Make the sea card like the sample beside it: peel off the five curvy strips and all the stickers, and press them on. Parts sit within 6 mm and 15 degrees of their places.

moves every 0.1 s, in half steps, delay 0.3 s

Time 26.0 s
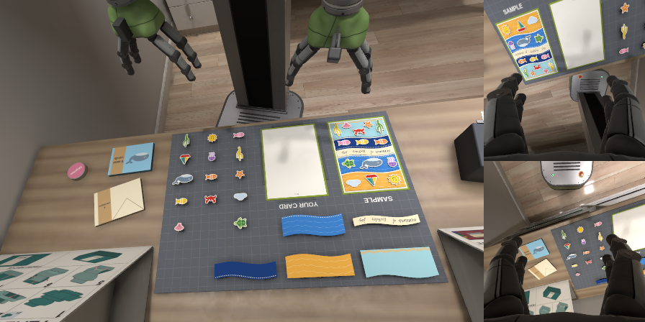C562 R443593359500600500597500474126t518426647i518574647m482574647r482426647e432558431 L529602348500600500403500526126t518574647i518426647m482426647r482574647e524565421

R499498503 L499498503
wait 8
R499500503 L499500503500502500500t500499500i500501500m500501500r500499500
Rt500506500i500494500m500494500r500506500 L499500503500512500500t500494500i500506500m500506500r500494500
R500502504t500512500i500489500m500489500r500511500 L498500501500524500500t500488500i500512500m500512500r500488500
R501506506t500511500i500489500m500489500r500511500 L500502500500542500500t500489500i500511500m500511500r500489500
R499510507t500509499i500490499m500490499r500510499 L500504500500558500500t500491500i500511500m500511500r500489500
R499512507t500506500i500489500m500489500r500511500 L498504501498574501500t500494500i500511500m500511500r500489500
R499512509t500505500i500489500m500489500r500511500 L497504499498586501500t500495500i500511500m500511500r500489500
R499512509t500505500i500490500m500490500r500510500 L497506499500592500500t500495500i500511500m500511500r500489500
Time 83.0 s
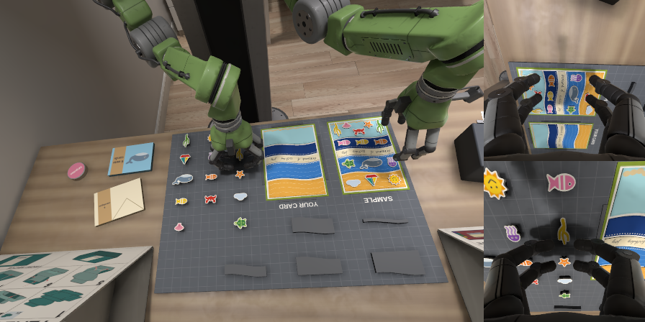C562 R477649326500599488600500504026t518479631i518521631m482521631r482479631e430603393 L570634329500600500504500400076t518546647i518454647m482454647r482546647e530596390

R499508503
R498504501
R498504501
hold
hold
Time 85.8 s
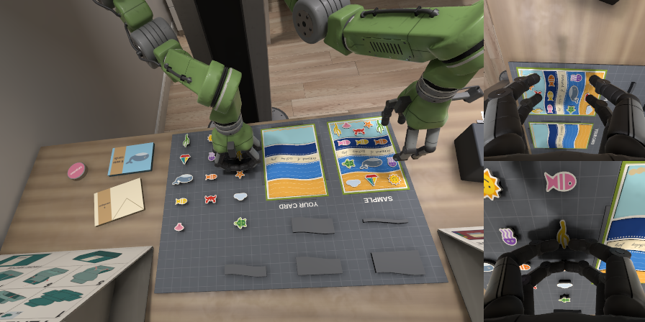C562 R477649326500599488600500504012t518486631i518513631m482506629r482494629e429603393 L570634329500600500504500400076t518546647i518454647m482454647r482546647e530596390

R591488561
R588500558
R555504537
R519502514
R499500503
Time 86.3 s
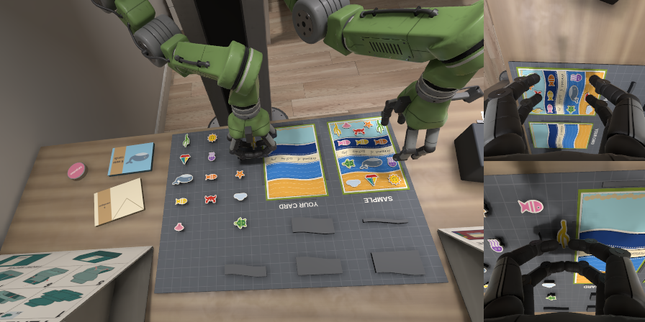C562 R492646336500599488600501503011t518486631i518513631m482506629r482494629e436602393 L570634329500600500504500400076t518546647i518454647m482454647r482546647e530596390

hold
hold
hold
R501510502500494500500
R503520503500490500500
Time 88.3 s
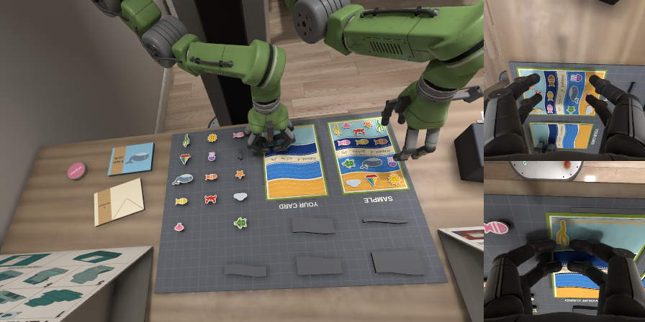C562 R498651339501599488600500509021t518481630i518518630m482514630r482486630e437603393 L570634329500600500504500400076t518546647i518454647m482454647r482546647e530596390

R494478496500492500500t500501500i500501500
R493468488500482500500t500504500i500497500
R487470475500468500500i500496500
R482478462500452500500
R474488450501436502500
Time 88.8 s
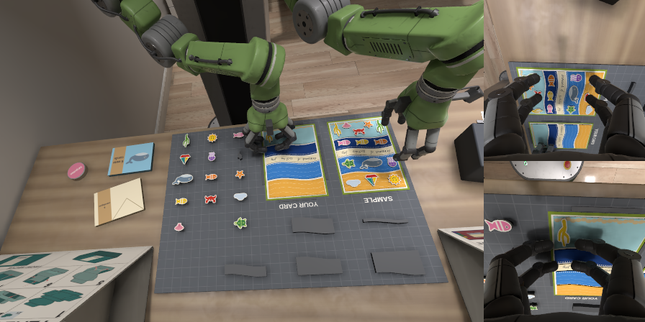C562 R497648338501599488599500513027t518479631i518522631m482517631r482482631e437602392 L570634329500600500504500400076t518546647i518454647m482454647r482546647e530596390

R471496441501426502500
R471498436501420502500
R470500435501416502500
R470498435501416502500
R467498433501416502500e504468453 Le500502500
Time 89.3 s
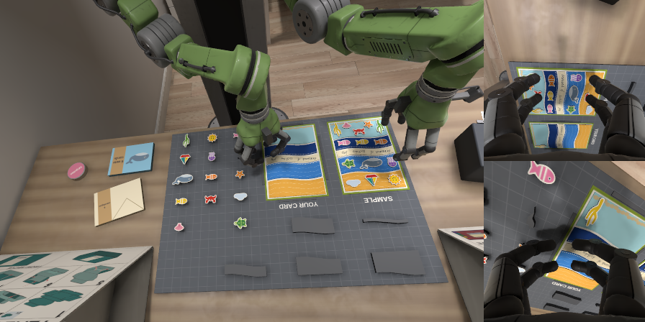C562 R492645326506599491580501561021t518482631i518518631m482517631r482482631e437598386 L570634329500600500504500400076t518546647i518454647m482454647r482546647e530596390

R471498441500422500500e504466453 Le502504499
R476498449500434500500
R480500463500450500500
R486498473498464501500
R492498486498480501500
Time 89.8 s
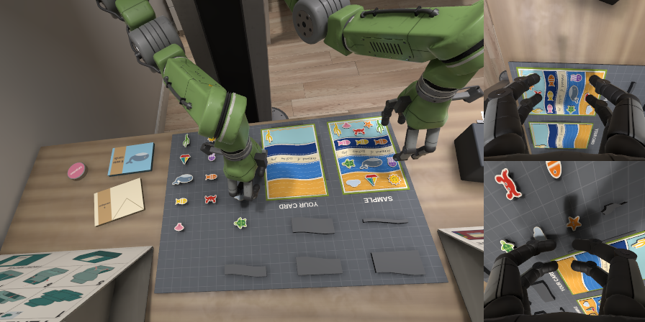C562 R485645309509600499519499598021t518482631i518518631m482517631r482482631e438591374 L570634329500600500504500400076t518546647i518454647m482454647r482546647e530597390

hold
R496500502
R497500503500500500500
hold
hold
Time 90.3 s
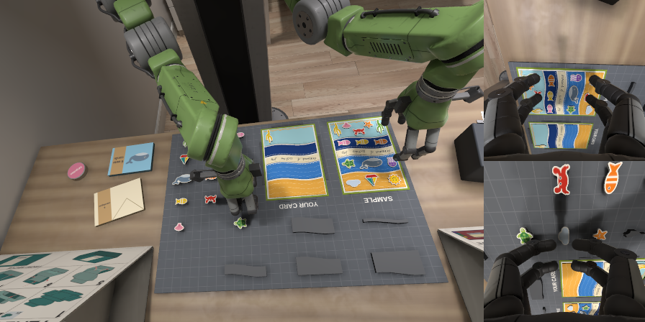C562 R482645304509600501497500600021t518482631i518518631m482517631r482482631e439589371 L570634329500600500504500400076t518546647i518454647m482454647r482546647e530597390

R498508501
R498520501
R499524503
R499520503
R499512503
hold
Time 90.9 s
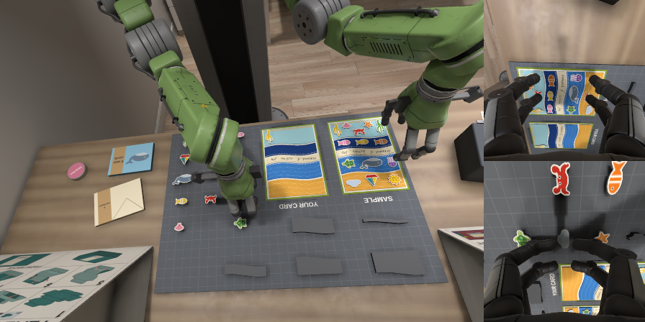C562 R482648304508600501497499600021t518482631i518518631m482517631r482482631e439590371 L570634329500600500504500400076t518546647i518454647m482454647r482546647e530597390

R498498501
Ri500499500m500499500r500501500
Rt500504500i500495500m500495500r500505500
Ri500495500
Rt500505500i500495500m500495500r500505500
Rt500499500i500495500m500495500r500505500
Ri500495500m500495500r500505500
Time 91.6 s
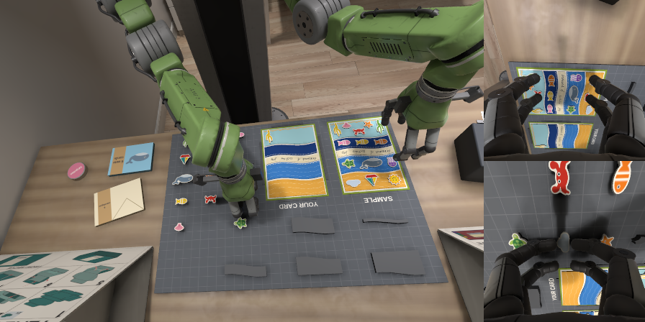C562 R482650304508600501497499600015t518484631i518515631m482514631r482486631e439591371 L570634329500600500504500400076t518546647i518454647m482454647r482546647e530597390

Ri500500499m500495500r500505500
Rm500495500r500505500
Rt500502499i500498499m500499499r500501499
Rt500505498i500494498m500497497r500503497
Rt500506498i500491497m500494496r500506496
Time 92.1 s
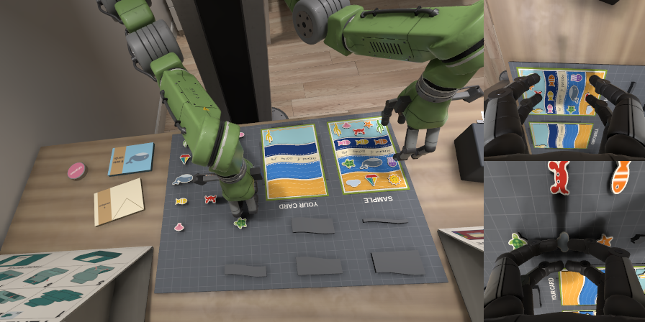C562 R482650304508600501497500600013t518484631i518512630m482507631r482492631e439591371 L570634329500600500504500400076t518546647i518454647m482454647r482546647e530597390

Rt500506497i500490495m500493496
Ri500489495r500507497
R498496501t500507497
R499490503
R529482507
R572478515
R600484521
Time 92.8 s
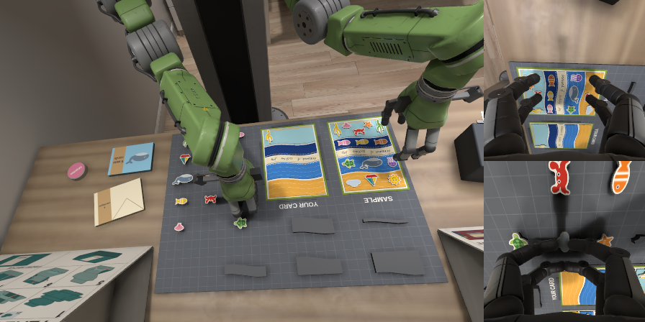C562 R482649304508600501497499600011t518485631i518512632m482506629r482494630e439590371 L570634329500600500504500400076t518546647i518454647m482454647r482546647e530597390

R606498520
R576504516499500498500
R532500508
hold
hold
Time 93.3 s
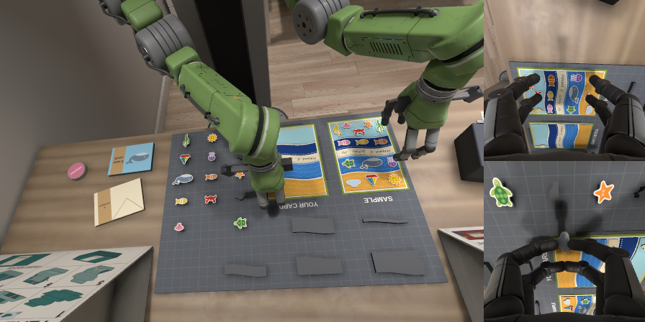C562 R503647308508600501496499600011t518485632i518512632m482506629r482494630e450586368 L570634329500600500504500400076t518546647i518454647m482454647r482546647e530597390

hold
hold
R499512503
R499522503
R497526503
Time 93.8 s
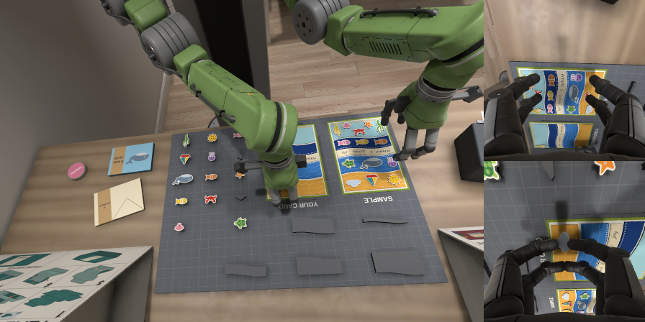C562 R505647308509600501497500600011t518485632i518512632m482506629r482494630e450587368 L570634329500600500504500400076t518546647i518454647m482454647r482546647e530597390

R498520501
R498512501
Rt500505497i500491495m500495497r500505497
R497508503t500502499i500497499m500498499r500502499
R497506503t500499500i500500501m500501500r500499500
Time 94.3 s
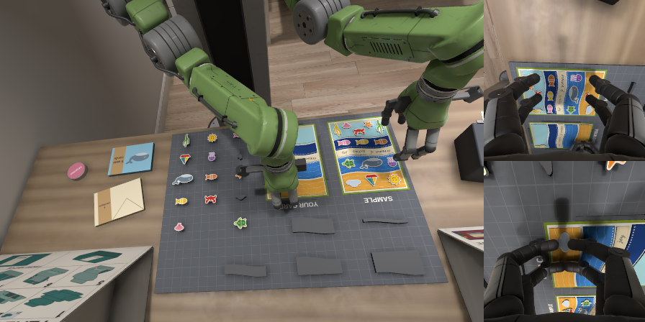C562 R505651308509600500497500600011t518485631i518513631m482506629r482494630e450588368 L570633329500600500504500400076t518546647i518454647m482454647r482546647e530597390

Rt500498501i500501501
Rt500497501i500502501m500502500r500498500
Rt500497501i500503501m500502500r500498500
Rt500494501i500507501m500507500r500493500
Rt500494501i500508501m500509500r500491500
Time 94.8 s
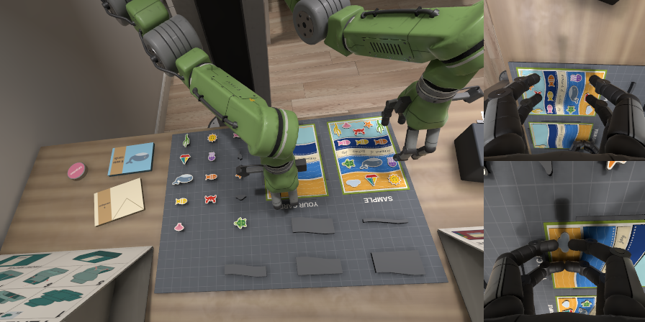C562 R505651308509600500497500600013t518484630i518513631m482508630r482493630e450588368 L570634329500600500504500400076t518546647i518454647m482454647r482546647e530597390

R496502502t500494501m500508501
Ri500506501r500495501
R496496502
R496488502t500497501i500505501m500502500r500498500
R489476505t500493501i500507500m500506500r500494500
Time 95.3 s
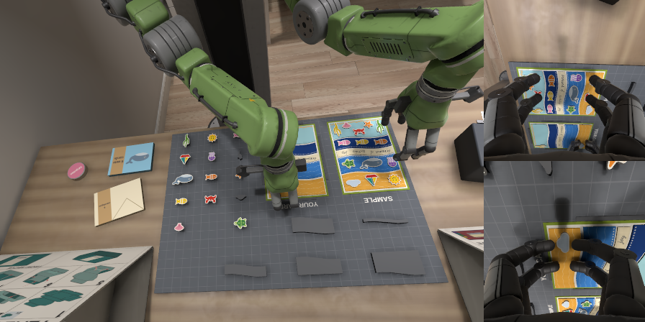C562 R505651308509600500497500600023t518479630i518519630m482517630r482483630e450588368 L570634329500600500504500400076t518546647i518454647m482454647r482546647e530597390

R479466511t500498500i500503500r500494500
R460470519t500501500i500501500
R443478524i500498500
R422488531
R409496536i500499500
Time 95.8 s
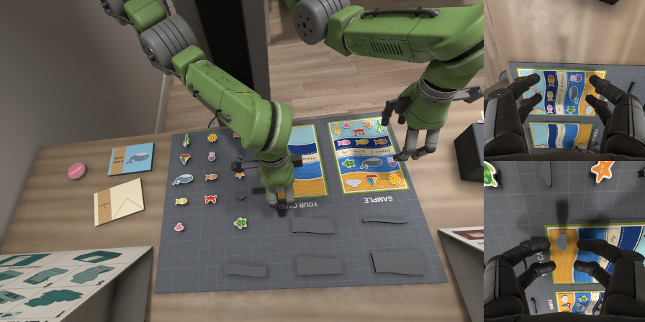C562 R501646310509600500497500600034t518475631i518525631m482523631r482477631e447589371 L570634329500600500504500400076t518546647i518454647m482454647r482546647e530597390

R402500540
R402500541
R402500541
R400500540
R400500540
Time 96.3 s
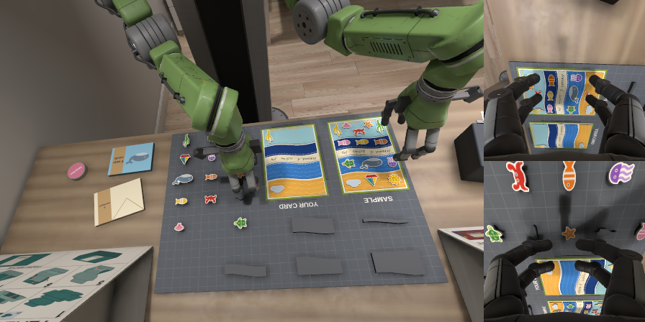C562 R478644319510600500497500600031t518476631i518523631m482523631r482477631e432594384 L570634329500600500504500400076t518546647i518454647m482454647r482546647e530597390

R402502540
R409502536
R421502534
R439502526
R458502518
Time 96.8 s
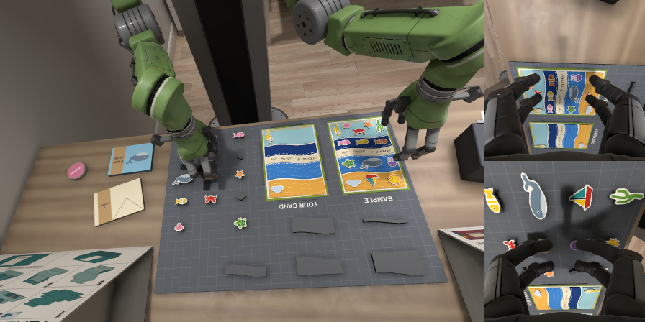C562 R451644330510600500497500600031t518476631i518523631m482523631r482477631e420595400 L570634329500600500504500400076t518546647i518454647m482454647r482546647e530597390

R476500510
hold
hold
hold
R498514501
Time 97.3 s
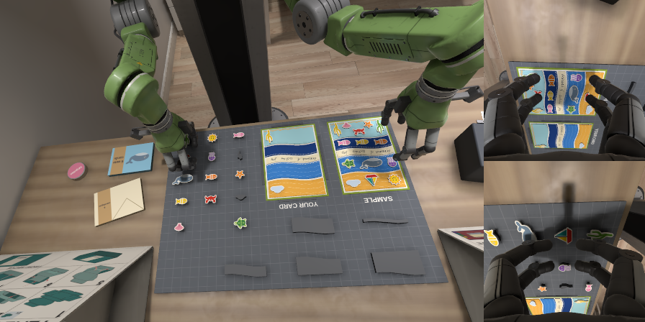C562 R444645333509600500497500600031t518476631i518523631m482523631r482477631e417595406 L570634329500600500504500400076t518546647i518454647m482454647r482546647e530597390

R498526501
R499526503
R501518502
hold
R499502503
hold
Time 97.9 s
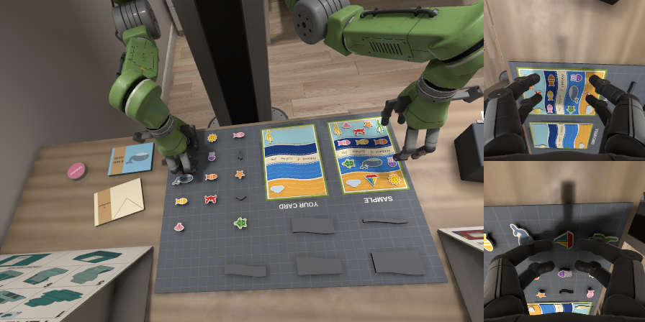C562 R444649333509600501497500600031t518476631i518523631m482523631r482477631e417597406 L570634329500600500504500400076t518546647i518454647m482454647r482546647e530597390

Rt500505500i500495500m500495500r500505500
hold
Ri500495500m500495500r500505500
Rt500498499i500495500m500495500r500505500
Rt500499499i500499500m500499500r500501500
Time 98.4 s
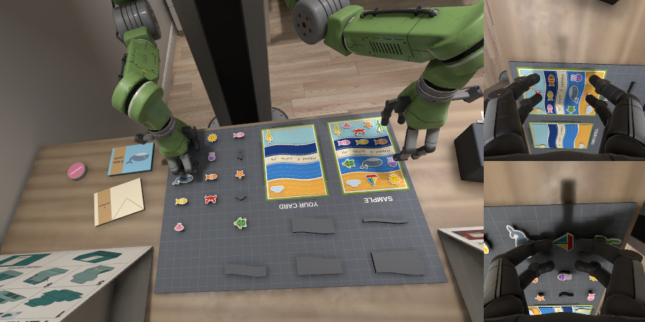C562 R444650333509600500497500600027t518479631i518521631m482521631r482479631e417597406 L570634329500600500504500400076t518546647i518454647m482454647r482546647e530597390

Rt500502498i500496498m500497498r500503498
Rt500505498i500494497m500495497r500505497
Rt500506497i500492495m500493496r500507496
R498496501i500492496m500495498r500505498
R498492501t500507498i500490496m500495499r500504499
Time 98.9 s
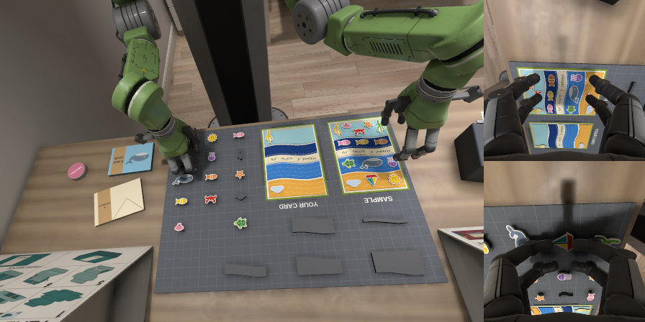C562 R444650333509600501497500600024t518479630i518518631m482515629r482485629e417597406 L570634329500600500504500400076t518546647i518454647m482454647r482546647e530597390

R506484499m500497500
R518478497t500507497
R535478490
R552484484
R569492477
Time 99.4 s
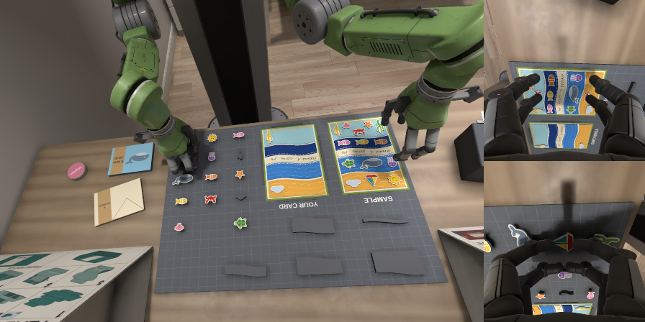C562 R445648333509600501497500600023t518479631i518518631m482508627r482491627e418596405 L570634329500600500504500400076t518546647i518454647m482454647r482546647e530597390

R584496473
R594498471
R596498470
R596498470
R596498470
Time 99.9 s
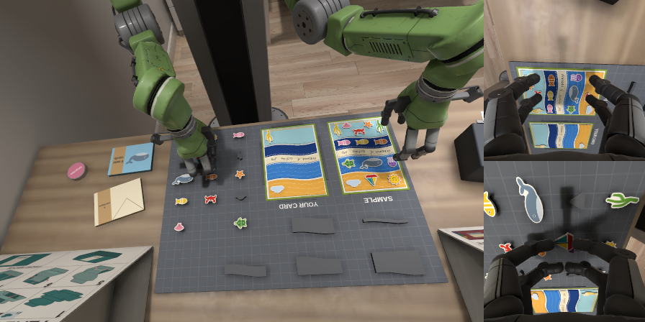C562 R462645327508600501497499600023t518479631i518518631m482508627r482491627e425596393 L570634329500600500504500400076t518546647i518454647m482454647r482546647e530597390

R598498469
R596498470
R596500470
R596502470
R590502472
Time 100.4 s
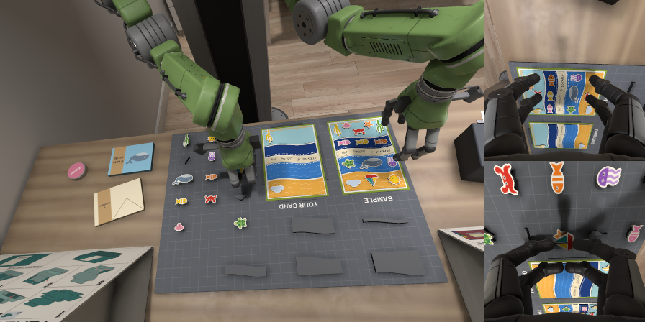C562 R488645319508600501496499600023t518479631i518518631m482508627r482491627e439593379 L570634329500600500504500400076t518546647i518454647m482454647r482546647e530597390

R579504475
R559506481
R542506486
R523502492
R507500497
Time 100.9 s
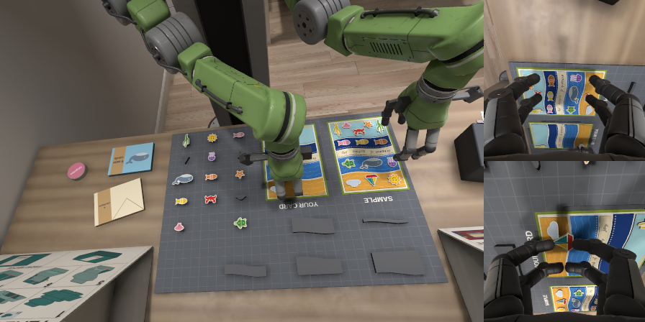C562 R511646311508600501497499600023t518479631i518518631m482508627r482491627e455586367 L570634329500600500504500400076t518546647i518454647m482454647r482546647e530597390

hold
hold
hold
R499508503
R497520503
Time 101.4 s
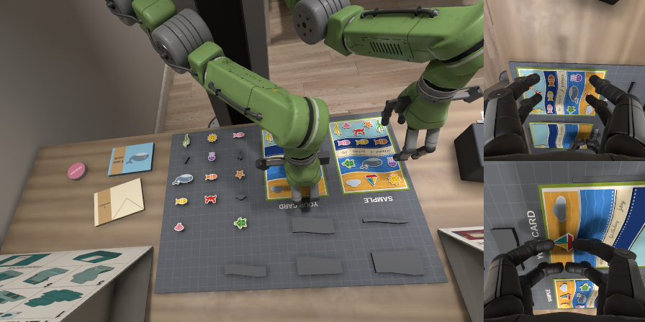C562 R515647310509600501497500600023t518479631i518518631m482508627r482491627e457585366 L570634329500600500504500400076t518546647i518454647m482454647r482546647e530597390

R497524503500498500500
R496522502
R498514501
Rt500505498i500492497
R497508503t500502500i500497500
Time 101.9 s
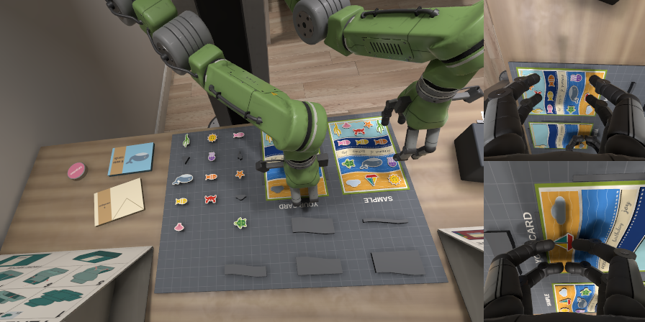C562 R515651310509600501496500600023t518480631i518519631m482508627r482491627e457586366 L570634329500600500504500400076t518546647i518454647m482454647r482546647e530597390

R497504503500500500500t500499501i500500501m500501500r500499500
Rt500498500i500501501m500502500r500498500
Rt500497500i500502501m500503500r500497500
Rt500497500i500503501m500503500r500497500
Rt500494501i500507501m500508501r500492501
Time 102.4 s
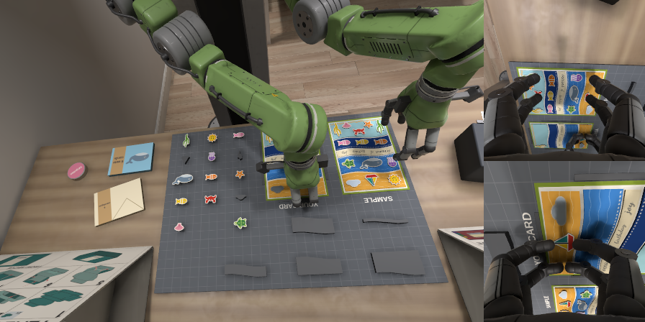C562 R516651310508600500496500600024t518479631i518519631m482508627r482491627e457586366 L570634329500600500504500400076t518546647i518454647m482454647r482546647e530597390

Ri500508500m500511502r500490502
Ri500508501m500510503r500491503
Rt500498501m500507502
R496498502r500497502
R496490502t500500501m500502501
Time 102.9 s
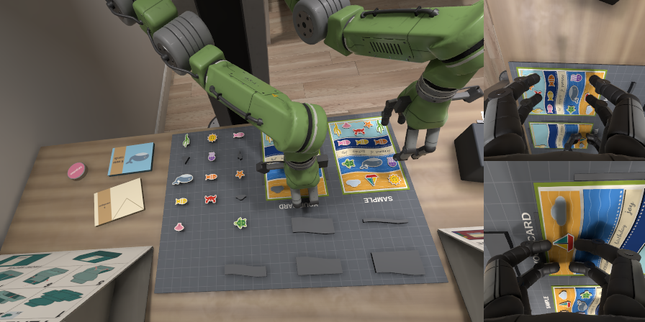C562 R515651310509600500496500600034t518474630i518524630m482518628r482482628e457586366 L570634329500600500504500400076t518546647i518454647m482454647r482546647e530597390

R492478506i500501501
R482466514t500503500i500498500r500499500
R466468527i500496499
R450476536t500503499
R433488548
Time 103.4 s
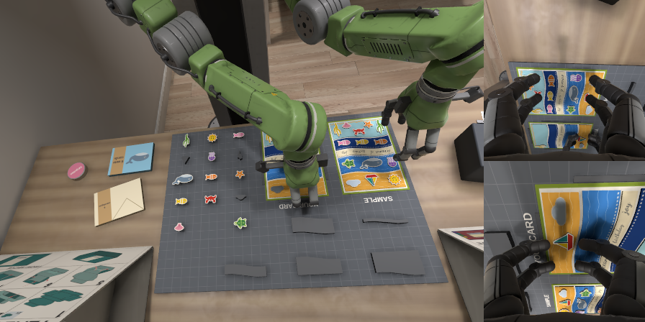C562 R515649310509600500496500600038t518474631i518528631m482523631r482477631e455586367 L570634329500600500504500400076t518546647i518454647m482454647r482546647e530597390

R422496557t500501500
R415500562i500499500
R414500563
R412500564
R412500564
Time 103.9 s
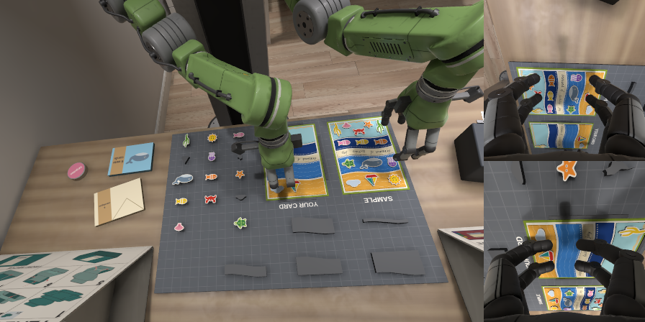C562 R499644322509600500496501600031t518477631i518524630m482523631r482477630e441594381 L570634329500600500504500400076t518546647i518454647m482454647r482546647e530597390

R414500565
R414502563
R420502558
R430502551
R445502541
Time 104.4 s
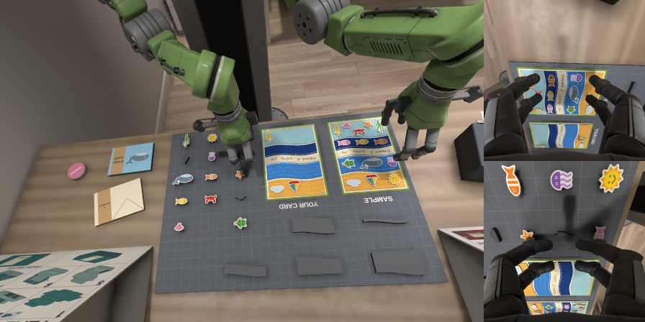C562 R477644338509600500496501600030t518477631i518523630m482523631r482477630e423598400 L570634329500600500504500400076t518546647i518454647m482454647r482546647e530597390

R461502530
R477500516
hold
R497500503
hold
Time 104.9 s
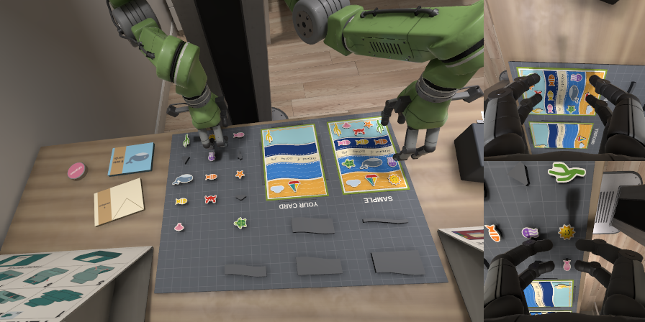C562 R463645348509600500496500600030t518477631i518523630m482523631r482477630e415598411 L570634329500600500504500400076t518546647i518454647m482454647r482546647e530597390

R499500503500502500500
R499508503
R499520503
R498526501
R498522501
